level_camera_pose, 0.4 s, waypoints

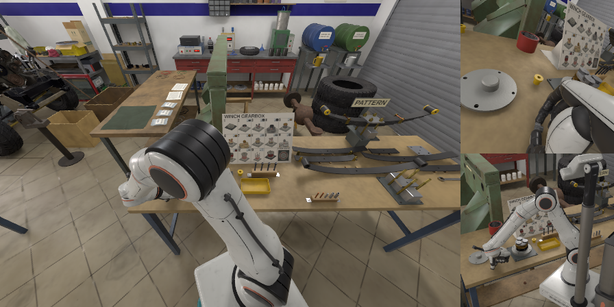R -279 711 449, -14 98 14, 70 0 71, 3, tips 24 49 154, 25 83 157, 9 63 95, -14 59 84, -30 58 76. Base. Camera 720, 0 69 73, 100 0 0
R430678362486598514570500571003t500500500i500500500m500500500r500500500l500500500 B500500500

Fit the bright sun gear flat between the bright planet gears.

R431677362503600497570500571000t501505499i501495498m500501496r500501497l500501497
